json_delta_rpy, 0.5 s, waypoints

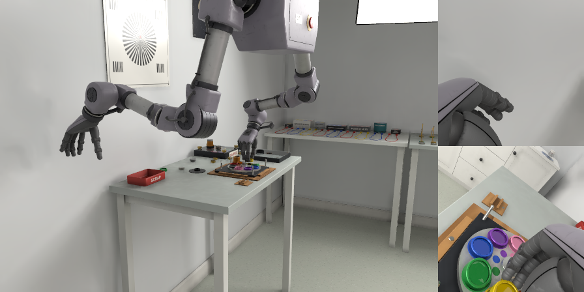R 309 -430 57, 0 0 -100, 1 100 0, 30, tips 15 24 125, 22 69 125, 5 69 126, -12 41 59, -27 39 53. L 511 317 190, 0 0 -100, -100 0 0, 96, tips 15 12 123, 26 -105 124, 5 -106 125, -16 -106 122, -40 -102 103. Base. Camera -474 1054 434, 53 -83 -19, -84 -54 0

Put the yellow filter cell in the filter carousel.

{"right": {"position": {"x": 0.7, "y": -1.5, "z": -13.1}, "grip": 0.17, "thumb": {"thumb_x": 0.2, "thumb_y": 6.1, "thumb_z": -1.3}, "index": {"index_x": 0.0, "index_y": -2.2, "index_z": -1.0}, "middle": {"middle_x": 0.0, "middle_y": -3.7, "middle_z": -1.0}, "ring": {"ring_x": 0.1, "ring_y": 0.0, "ring_z": -0.1}, "little": {"little_x": 0.3, "little_y": -0.7, "little_z": 0.6}}, "left": {"position": {"x": 0.2, "y": 0.1, "z": 0.2}}}
